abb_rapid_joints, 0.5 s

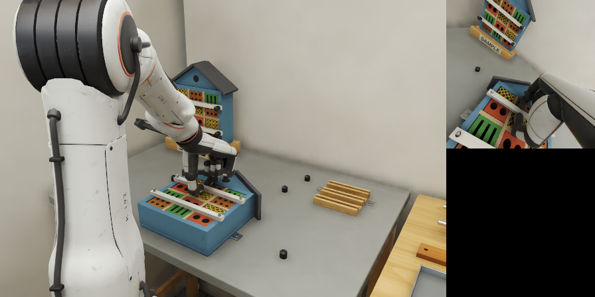R joints -42 1 121 -47 34 51, 498 327 889, 1 1 -100, 98 19 1, 3, tips 25 47 155, 26 78 157, 9 64 89, -14 61 79, -31 60 72. Torso joints 392. Base. Camera -73 -354 1384, 63 67 -39, 73 -69 -2
MoveAbsJ [-41.9,1.3,121.0,-47.0,34.5,50.9], vmax, fine, tool0;
g_MoveTo 3.1;
Set_thumb [24.8,46.8,155.0];
Set_index [26.0,78.4,156.8];
Set_middle [9.4,64.1,88.7];
Set_ring [-14.1,61.1,79.2];
Set_little [-31.4,59.6,72.0];
Set_torso [392.3];
Set_base [0.0,0.0,0.0];

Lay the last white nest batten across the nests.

MoveAbsJ [-41.9,-1.3,118.1,-43.2,39.7,43.4], vmax, fine, tool0;
g_MoveTo 17.3;
Set_thumb [24.2,36.0,155.0];
Set_index [24.5,93.9,156.8];
Set_middle [9.4,61.6,96.7];
Set_ring [-14.1,59.1,84.2];
Set_little [-30.4,57.5,76.0];
Set_base [0.1,0.0,0.0];
